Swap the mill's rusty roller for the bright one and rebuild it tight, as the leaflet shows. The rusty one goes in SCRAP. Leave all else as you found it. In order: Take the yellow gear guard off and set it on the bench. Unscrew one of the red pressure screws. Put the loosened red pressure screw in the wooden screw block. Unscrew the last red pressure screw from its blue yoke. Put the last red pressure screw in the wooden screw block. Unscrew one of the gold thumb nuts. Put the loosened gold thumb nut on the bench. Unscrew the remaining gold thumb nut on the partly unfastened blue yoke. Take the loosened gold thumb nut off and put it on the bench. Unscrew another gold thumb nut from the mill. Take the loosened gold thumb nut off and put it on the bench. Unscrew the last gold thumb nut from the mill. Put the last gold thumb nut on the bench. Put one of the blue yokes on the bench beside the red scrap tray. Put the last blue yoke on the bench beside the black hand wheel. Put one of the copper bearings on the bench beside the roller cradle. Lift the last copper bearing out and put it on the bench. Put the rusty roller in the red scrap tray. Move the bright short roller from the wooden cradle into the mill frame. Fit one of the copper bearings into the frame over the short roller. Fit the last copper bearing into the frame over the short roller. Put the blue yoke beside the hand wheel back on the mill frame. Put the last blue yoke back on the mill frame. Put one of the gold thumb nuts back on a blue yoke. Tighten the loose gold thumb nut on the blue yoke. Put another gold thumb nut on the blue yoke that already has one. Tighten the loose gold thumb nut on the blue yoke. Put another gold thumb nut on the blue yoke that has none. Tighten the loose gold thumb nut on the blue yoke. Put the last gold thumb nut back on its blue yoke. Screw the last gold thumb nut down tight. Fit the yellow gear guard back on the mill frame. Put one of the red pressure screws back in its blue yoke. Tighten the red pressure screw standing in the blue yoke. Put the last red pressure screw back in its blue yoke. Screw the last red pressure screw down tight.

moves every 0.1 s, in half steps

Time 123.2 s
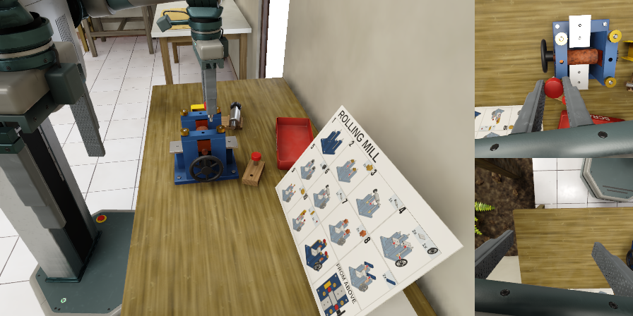C538 R441579327500600500501500600128e368520286 L481600417499600500473499596028e476541503

L614552478499476497500
L608582497499478497500
L595606515499482497500e504562493
L576622525499486497500e503568502
L556634527499488497500
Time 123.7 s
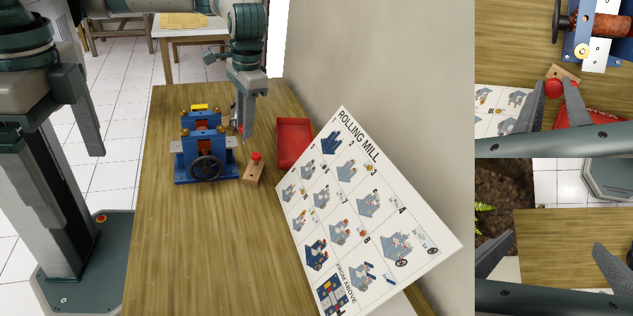C538 R442579327500600500501500600128e368519286 L502619417499600500460499592028e476550498

L540636523
L525630517499494497500
L514612512
L503586506
L500556504
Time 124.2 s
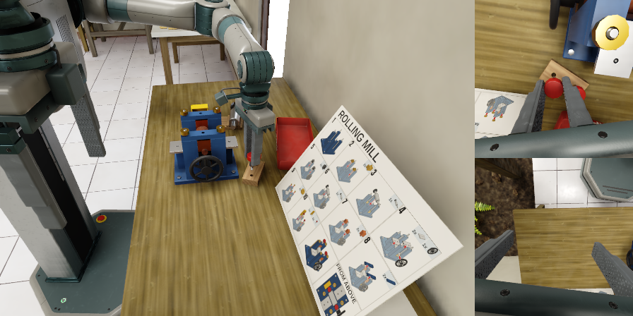C538 R442579327500600500501500600128e368520286 L506643420500600500457500590028e476566499

hold
hold
hold
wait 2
L497500501
L497502501
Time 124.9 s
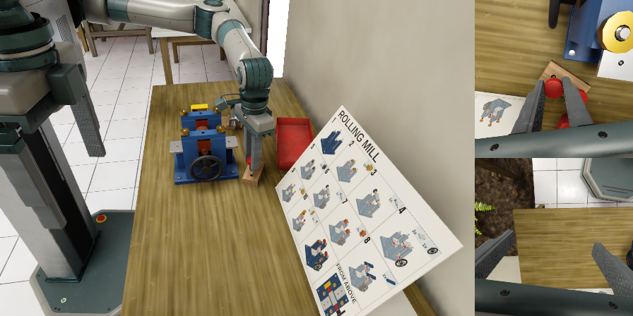C538 R442579327500600500501500600128e368520286 L506645420500600500457500590028e476568499

L497506501e500498493
L497508501
L499510502
L497512501
L497514501
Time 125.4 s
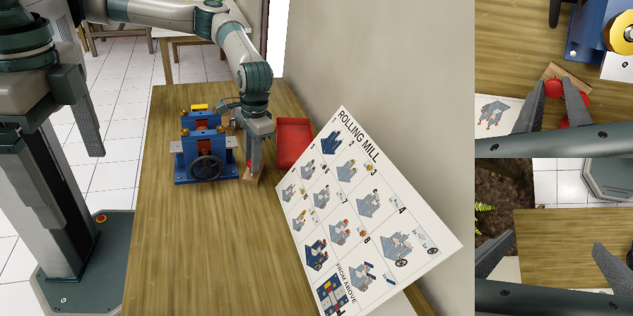C538 R442579327500600500501500600128e368520286 L506647420500600500457500590028e476568499

L497514501
L499512502
L499512502
L498512503
hold
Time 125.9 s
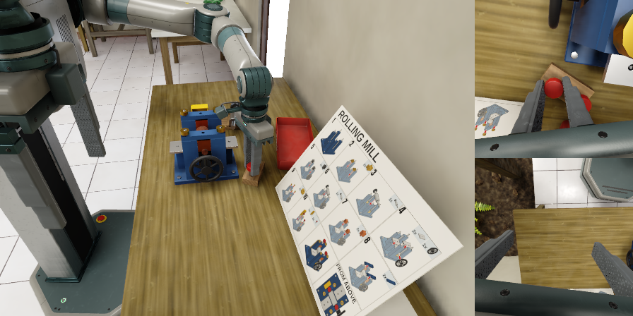C538 R442579327500600500501500600128e368520286 L506651420500600500457500590028e475570498

hold
hold
L499500502500500500512
hold
hold
hold
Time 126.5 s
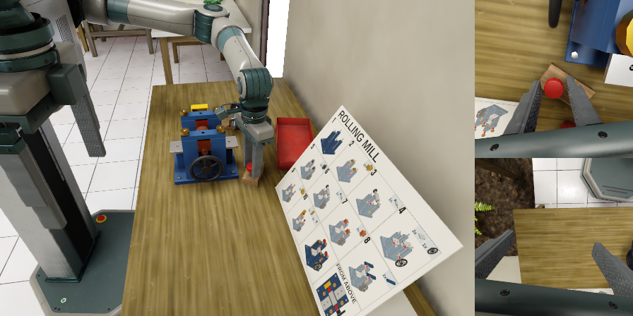C538 R442579327500600500501500600128e368520286 L506651420500600500457500590040e475571498

L496486502
L496466502
L499436502
L499404502
L495380504500510500500e506432506
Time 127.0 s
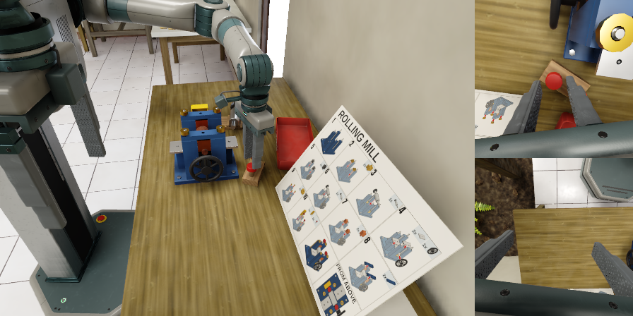C538 R442579327500600500501500600128e368520286 L506643420500600500457500590040e476567499

L486364508500528500500e506420510
Re503500499 L476368514500560500500e504420516
L463384520500594500500
L453406526502620501500
L448426530502634501500
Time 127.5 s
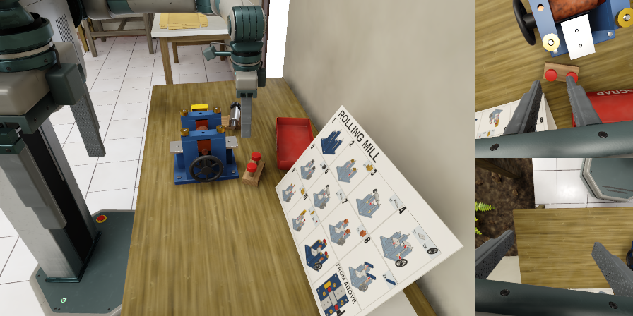C538 R442579327500600500501500600128e368520286 L501619422501600500500500600040e477552504

L446442529502638501500e499472530
L446454529501640503500e498476531
L446462529501640503500
L446466529500642500500
L445472531500642500500
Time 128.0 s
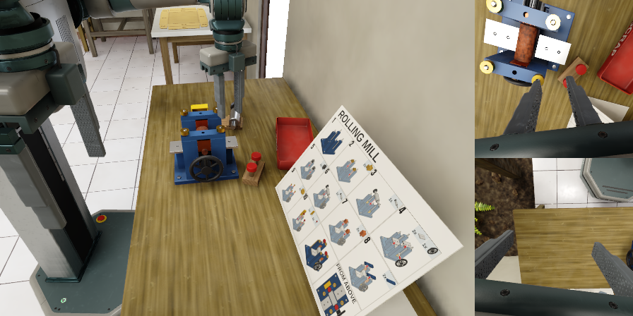C538 R442579327500600500501500600128e368520286 L491609428500600500584500555040e476547512

L445476531500642500500
L445480531502640501494e498500527
L446482529502640501500e498496524
L446486529502642501500
L446488529500642500500
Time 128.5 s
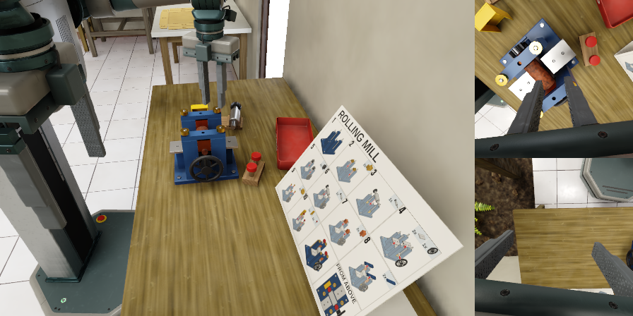C538 R442579327500600500501500600128e368520286 L480605433500600500591500459034e476546518

L446492529500642500500
L445494531500642500500
L445498531502642501500
L446500529502642501500
L446506529502640501500e498516515
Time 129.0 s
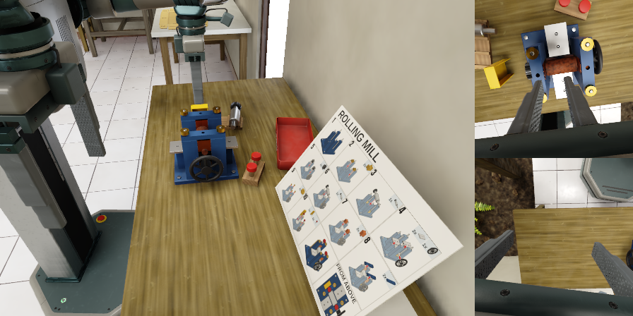C538 R442579327500600500501500600128e368520286 L469604440500600500504500400034e475549523

L446510529499640502500e497518517
L446520529499640502500
L448532530499638502500
L456546525500618500500
L468554519500582500500
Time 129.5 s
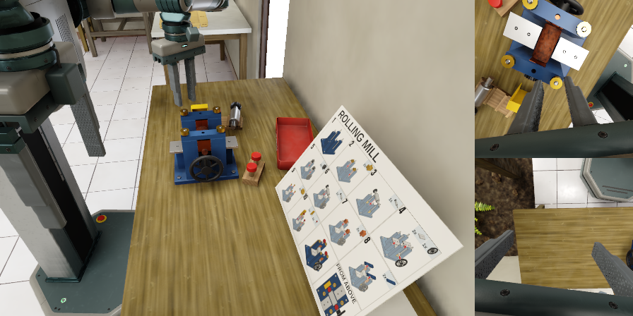C538 R442579327500600500501500600128e368520286 L459610445500600500422500437034e475555527

L482554511500544500500
L490550506
L496538502500506500500
L496524502
hold
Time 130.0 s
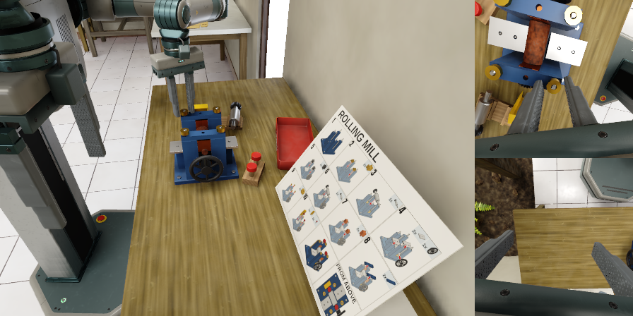C538 R442579327500600500501500600128e368520286 L457619446500600500415500448034e474562528

hold
L499498502
L499498502
L499498502500500500478
hold
hold
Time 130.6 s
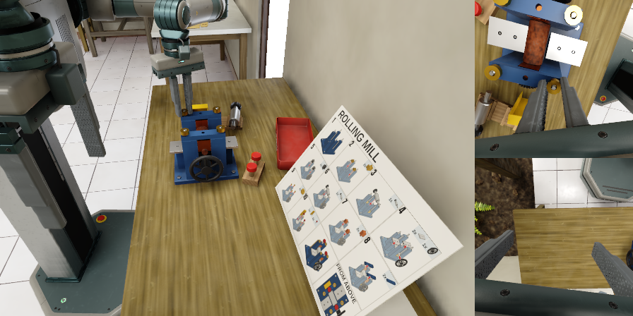C538 R442579327500600500501500600128e368520286 L457619446500600500415500448022e474563528

hold
L499498502500496500500
L499498502500478500500
L499498502500454500500
L499498502500416500500
L499498502500386500500
